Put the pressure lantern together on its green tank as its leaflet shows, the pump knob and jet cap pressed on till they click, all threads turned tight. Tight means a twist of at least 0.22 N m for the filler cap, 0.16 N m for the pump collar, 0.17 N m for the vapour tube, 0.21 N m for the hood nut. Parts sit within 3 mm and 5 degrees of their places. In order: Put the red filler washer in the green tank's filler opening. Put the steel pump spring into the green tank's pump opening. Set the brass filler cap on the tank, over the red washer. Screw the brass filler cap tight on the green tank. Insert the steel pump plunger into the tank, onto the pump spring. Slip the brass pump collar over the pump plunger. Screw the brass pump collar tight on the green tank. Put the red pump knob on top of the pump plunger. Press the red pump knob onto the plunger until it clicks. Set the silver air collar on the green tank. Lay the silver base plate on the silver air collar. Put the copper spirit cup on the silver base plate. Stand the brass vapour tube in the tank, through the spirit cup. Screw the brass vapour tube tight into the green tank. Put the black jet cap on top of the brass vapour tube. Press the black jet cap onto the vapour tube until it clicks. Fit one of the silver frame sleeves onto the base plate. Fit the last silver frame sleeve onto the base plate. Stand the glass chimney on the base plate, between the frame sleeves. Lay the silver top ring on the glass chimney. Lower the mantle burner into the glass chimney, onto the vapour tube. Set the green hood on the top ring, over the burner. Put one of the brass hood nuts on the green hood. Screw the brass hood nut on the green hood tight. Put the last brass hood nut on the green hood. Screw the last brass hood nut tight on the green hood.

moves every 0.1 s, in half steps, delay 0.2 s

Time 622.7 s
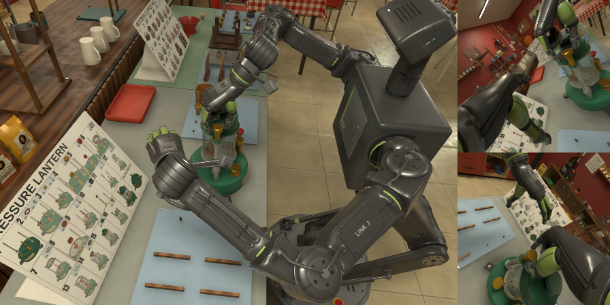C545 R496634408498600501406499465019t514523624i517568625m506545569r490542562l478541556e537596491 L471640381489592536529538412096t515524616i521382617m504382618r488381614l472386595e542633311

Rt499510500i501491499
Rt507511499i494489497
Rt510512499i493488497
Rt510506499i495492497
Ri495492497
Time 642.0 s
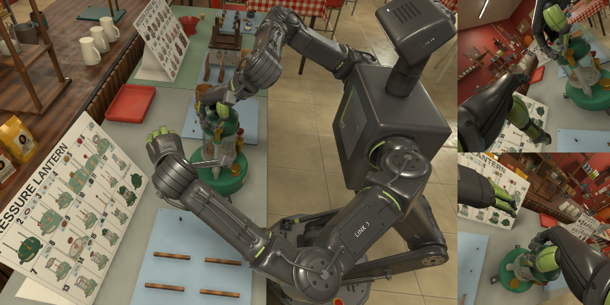C545 R494632407498600499414499551016t526538621i524568625m507569625r490541564l478539558e538589469 L471640381489592536529538412096t515524616i521382617m504382618r488381614l472386595e542633311

Rt495494500r500499501l501500501
Rt500503500
Rt503506500
hold
Rt501503500
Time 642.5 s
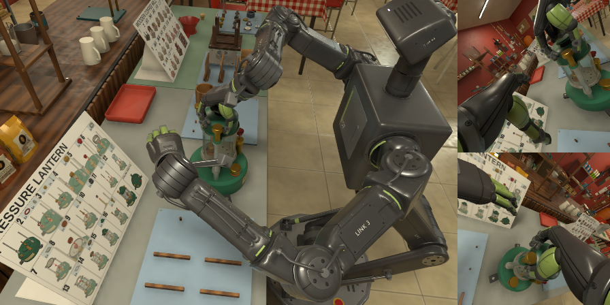C545 R495633408499600500414499551042t513517624i524573625m507573625r490540566l479539560e538590469 L471640381489593536529538412096t515524616i521382617m504382618r488381614l472386595e541633311

hold
R504498504500498500500
R508500501500488498500
R512502501500474498500
R510500503500468500500
R506500504500468500500
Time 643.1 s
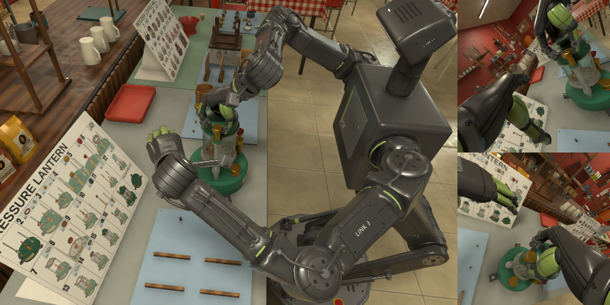C545 R495633408500600500412500548038t515521624i524573625m507573625r490540566l479539560e538590470 L471640381489592536529538412096t515524616i521382617m504382618r488381614l472386595e541633311

R504500502500468500500
R504498502500466500500
R506498502500466500500
R504498502500468500500
R504498504500468500500e500506526
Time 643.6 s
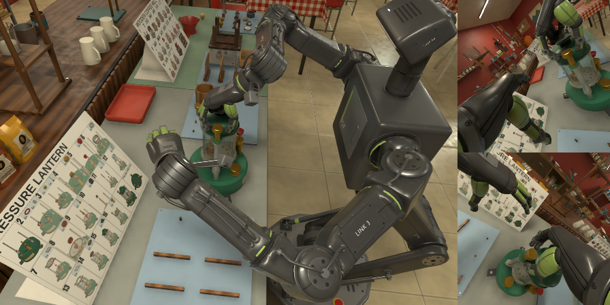C545 R497634408500600500402500518038t515521624i524573625m507573625r490540566l479539560e537592479 L471640381489592536529538412096t515524616i521382617m504382618r488381614l472386595e541633311

R504498504500468498500
R504498502500468500500
R504500502500468500500
R504498502500468500500
R504498504500470500500
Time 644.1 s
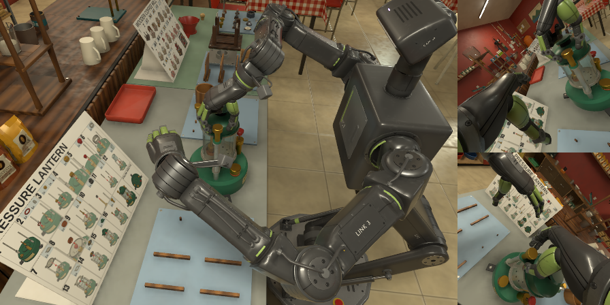C545 R497634408500600501401500487038t515521624i524573625m507573625r490540566l479539560e537594486 L471640381489592536529538412096t515524616i521382617m504382618r488381614l472386595e542633311

R504498502500478500500
hold
hold
R504498502498500500500
hold
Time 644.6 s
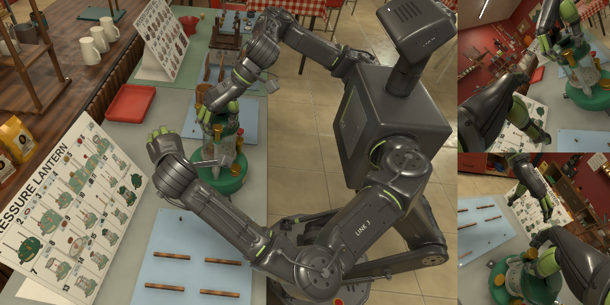C545 R498634408500600502406501465038t515521624i524573625m507573625r490540566l479539560e537597491 L471640381489593536529538412096t515524616i521382617m504382618r488381614l472386595e542633311

R502498504
hold
hold
R496496502t500503500i500497500m500497500
R492494503t500512500i500488500m500488500
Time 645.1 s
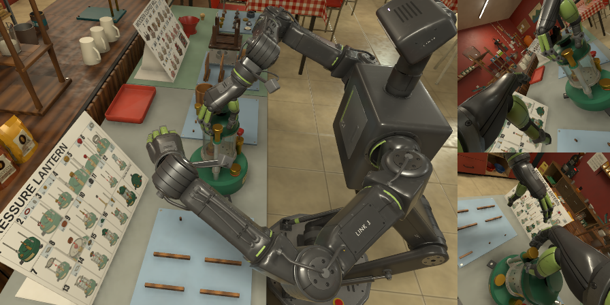C545 R498634408500600501406500465038t515521624i524573625m507573625r490540566l479539560e537598491 L471640381489592536529538412096t515524616i521382617m504382618r488381614l472386595e542633311

Ri500488500
Rt501504499i500498499m499498499
Rt502516495i499494497m499495497r500501498l500500498
Rt504530488i498487495m499488494r500500497
Rt505536484i497482494m499483493r500500497l501500497
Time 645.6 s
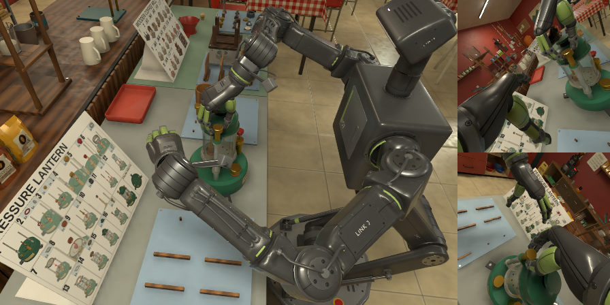C545 R496634408500600501406501465023t515528624i524566625m506565625r490540566l479539560e537598491 L471640381489592536529538412096t515524616i521382617m504382618r488381614l472386595e542633311

Ri497482494r500500497
Rt504535484i497481494m500483493r500500497l501500498
Rm500484493r500500497l500500498
Rr500500497l500500498
Rl500500498
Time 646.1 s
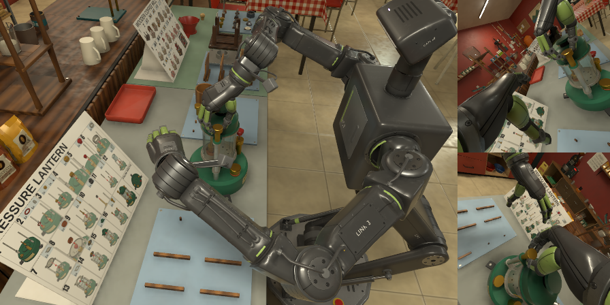C545 R497634408500600501406500465019t514530624i523564625m506563624r490540561l479539556e537598491 L471640381489592536529538412096t515524616i521382617m504382618r488381614l472386595e542633311

R500496502500502500500t504534484i498483493m500485493r500501497l500501498
R500496502500512500500
R500496502498522500500t504533486i498483494m500486494l500501498
R500496502498526500500
R500496502500526500500t506533485i497485494r499501499l500501499e502484480
R500496502500526500500t507532486i497485495l500501499
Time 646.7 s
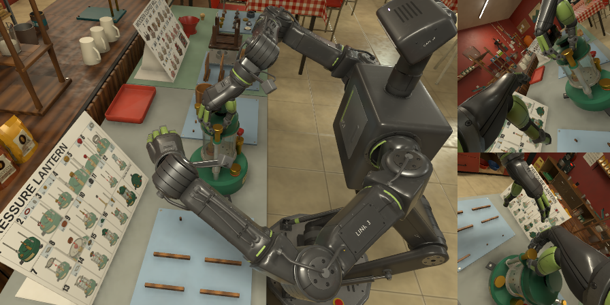C545 R497634408500600501404501471018t513530624i524564625m505563624r490541557l479541553e537597489 L471640381489592536529538412096t515524616i521382617m504382618r488381614l472386595e542633311

R500496502500526500500t508531487i497486495r500501499
R500496504500526500500i497487495r500502499
R500496502500526502500t510530488m501486494
R500496502500528502500t511529488m501487494
R500496500500526500500t512529489
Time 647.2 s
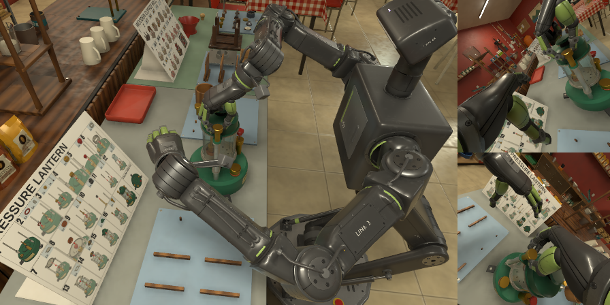C545 R497634408501600500400501496018t509531623i525563625m505564625r490542556l478542551e537594484 L471640381489592536529538412096t515524616i521382617m504382618r488381614l472386595e541633311

R500496500500520500500t512528489m499488495
R502496500500512500500m499489495
R502496500500510500500
R500496500500510500500t514529488
R500496498500510500500
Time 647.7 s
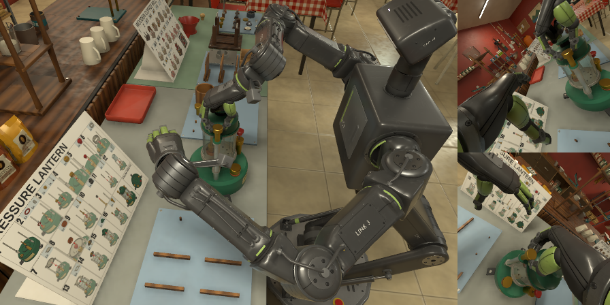C545 R496634408500600500401500515017t509531623i524563625m506562624r490543556l478542551e537592480 L471640381489593536529538412096t515524616i521382617m504382618r488381614l472386595e541633311

R502496498500510500500t516529488
R502496498500510500500
R500496498498510500500
R502498502500500500500t518529488i497486495
hold
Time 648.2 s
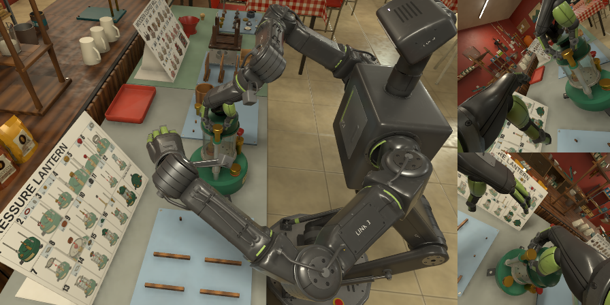C545 R496634408501600501403501524017t508531623i524563624m506562624r490543556l478542551e537592477 L471640381489593536529538412096t515524616i521382617m504382618r488381614l472386595e541633311

R502498500
Rt518530488i496485495
hold
R502498502500500500500
Rt519530487
Rm499495498
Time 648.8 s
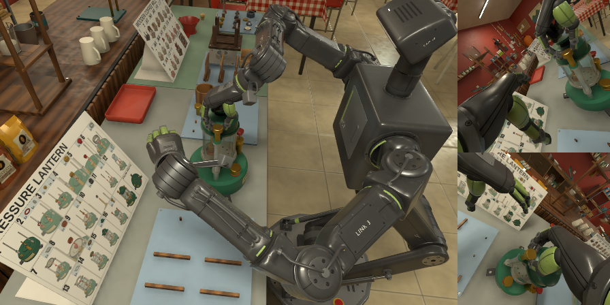C545 R496634409501600501403501523017t510531623i524564625m506562624r490543556l478542551e537592477 L471640381489593536529538412096t515524616i521382617m504382618r488381614l472386595e542633311

hold
Rt514529487i498482493m500499500
Rt512525490i498485495
Rt505511497i499493498m500499500
Rt500499500i500501500m500501500
Rt500497500i500503500m500503500
Rt502496500i500505500m500505500
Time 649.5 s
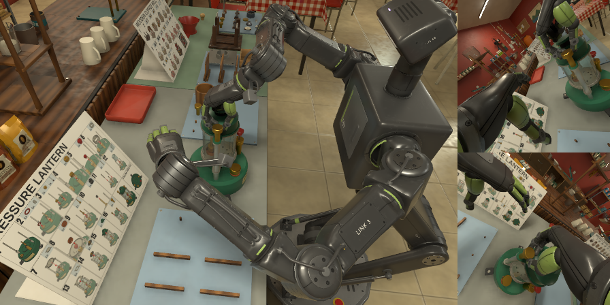C545 R497634410501600501403501523015t514531624i523565625m506556622r490543556l478542551e537592478 L471639382489593536529538412096t515524616i521382617m504382618r488381614l472386595e541633311

Rt503489500i500511500m500514501r500498504l500499503
Rt503490500i500507500m500517502
Rt502493500m501514502r500498507l501498506
Rt500499500m501505502l500499503
Ri501500500m501500501r500500504l500500503
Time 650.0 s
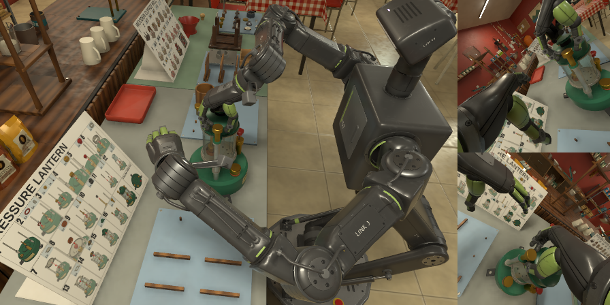C545 R496634408501600501403501523039t515519624i523575625m505571623r490541559l478541553e537592477 L471640381489592537529538412096t515524616i521382617m504382618r488381614l472386595e542633311

Rr500500502l500500502
R502490500t500501500m500499500r500500502
R502478500
R504476500r500500501l501500501
R504482502
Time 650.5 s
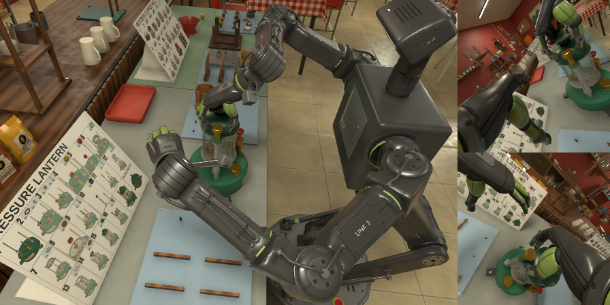C545 R496633408501600501403501523042t515518624i524575625m507575625r490541565l478540558e537592477 L471640381489593536529538412096t515524616i521382617m504382618r488381614l472386595e541633311

R502490504500502500500
Rl500499501
R502498502
hold
hold
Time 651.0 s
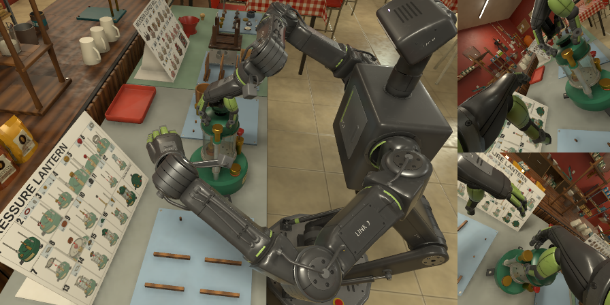C545 R496630408501600501403501524042t515519624i524575625m507575625r490541566l479539560e538590477 L471640381489592536529538412096t515524616i521382617m504382618r488381614l472386595e541633311

Rt500498501i499503501m500497499
R502498502t500490502i498512502m499484490
Rt500479501i495521501m499473474
Rt500475498i494524498m499476462
Rt500480497i494517496m502486467
Rm501495478
Ri498503499m500499490
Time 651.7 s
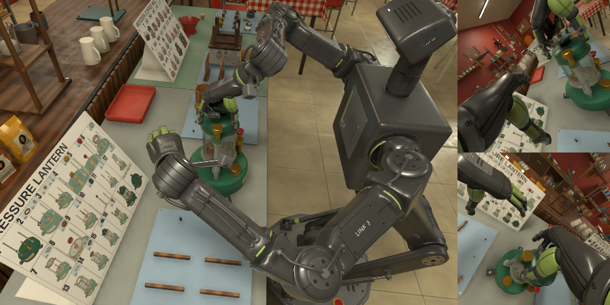C545 R496630408501600501403501524059t515499625i519597627m505548598r490541566l479539560e538590477 L471640381489592536529538412096t515524616i521382617m504382618r488381614l472386595e541633311

Rm500500495
R502496504t500503501i499497500
R499472514t500512501i499488501
R496444528498498500500t500511501i500488500m500500499
R491448559t500512500i500492499
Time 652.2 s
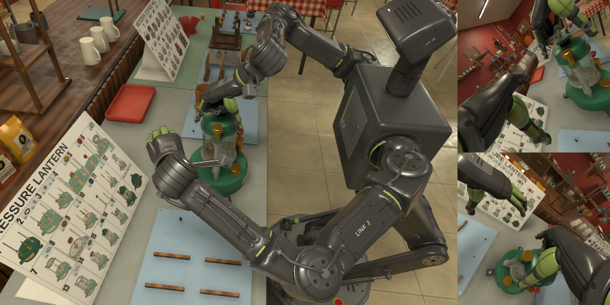C545 R496630408501600501403501524070t515488623i515602625m506544575r490541566l479539560e538590477 L471640381489592536529538412096t515524616i521382617m504382618r488381614l472386595e541633311

R485472587500496500500t500511500i500491499
R480490604500494500500t500512500i500487500e515508587
R480498606t500512500i500488500e519512589
R480498604500496500500t500510500i500495500e523516582
R480498602500496500500t500501500i500497500
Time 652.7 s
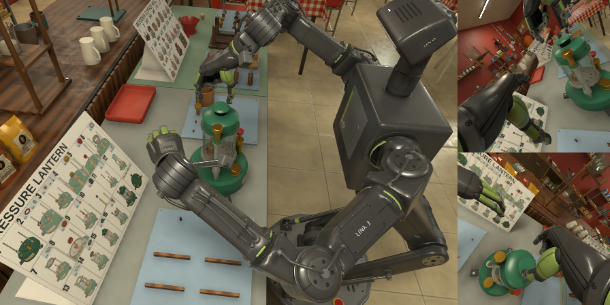C545 R492620426501600500402501521040t515508624i515583625m506544574r490541566l479539560e541588492 L471640381489592536529538412096t515524616i521382617m504382618r488381614l472386595e541633311

R480498604500496500500t501511499i502486498m500500498r500500499l500501498
R480496604500494502500t500499500i500499500m501500500r500500501l501500500
R480498606t501515498i501488498m500500499r500500499l500500499
R480498606500496500500t500498500i499506501m500500501r500500501l500500501e535520557
R480498604500496500500e536518553
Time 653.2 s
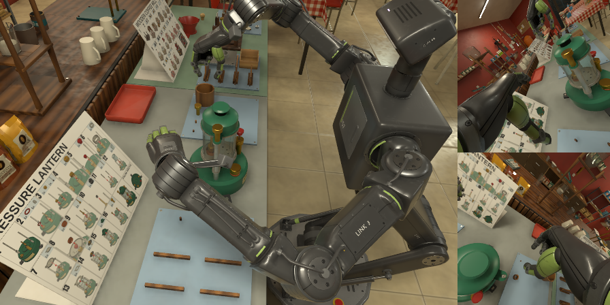C545 R486620455501600500401501516021t515520624i516569624m506544573r490540565l479539559e549594514 L471640381489592536529538412096t515524616i521382617m504382618r488381614l472386595e542633311

R480498604500496502500
R480506604500496500500
R480518602500496500500
R481534592500496502500
R483552584500496502500
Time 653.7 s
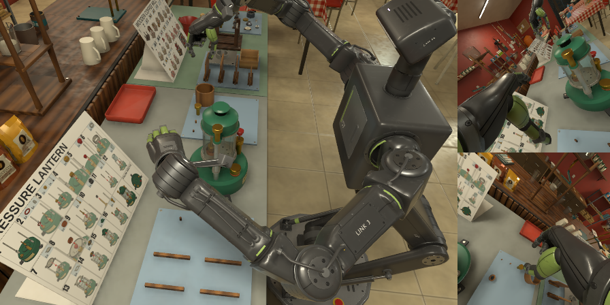C545 R481621481500600500401500513026t515519624i515575625m506544574r490540566l478539560e558601528 L471639381489592536529538412096t515524616i521382617m504382618r488381614l472386595e542633311

R487572567e522538528
R492586549500498500500e522536524
R496596528e516538519
R497600514e513538515
R500602504
